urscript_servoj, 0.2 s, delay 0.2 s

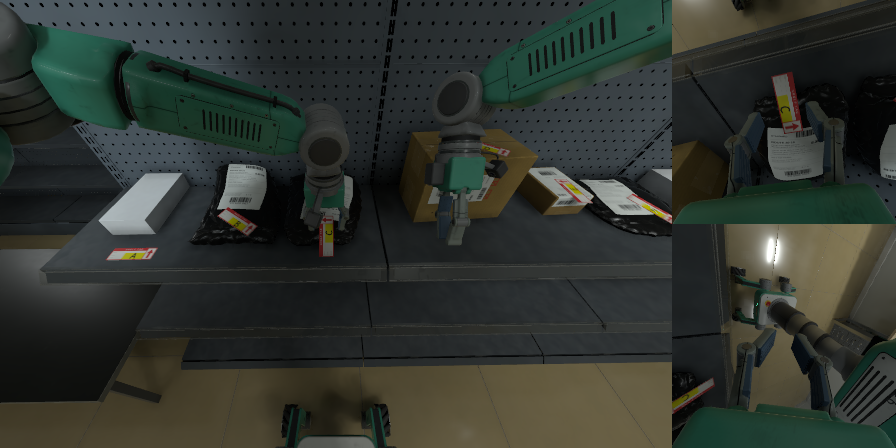R joints 133 19 34 100 -24 -78 -54, 400 -203 152, -53 0 -85, -85 1 53, 23. L joints 109 11 68 97 -81 -69 83, 491 20 90, 14 1 -99, -1 100 1, 54. Torso joints 333. Base. Head 0 45. Camera 126 -1 459, 70 0 -71, 0 -100 0
servoj([2.3133, 0.3254, 0.5891, 1.7470, -0.4251, -1.3554, -0.9353]) # right
rq_move(204) # right
servoj([1.9010, 0.1878, 1.1843, 1.6881, -1.4198, -1.2111, 1.4466]) # left
rq_move(137) # left
set_torso([0.333])
set_base([0.000, 0.000, 0.0000])
set_head([-0.0014, 0.7858])

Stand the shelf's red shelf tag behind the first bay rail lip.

servoj([2.3145, 0.3254, 0.5896, 1.7466, -0.4243, -1.3574, -0.9351]) # right
servoj([1.8743, 0.1815, 1.1557, 1.6879, -1.4481, -1.1719, 1.4596]) # left
set_torso([0.332])
set_base([0.000, 0.000, 0.0001])
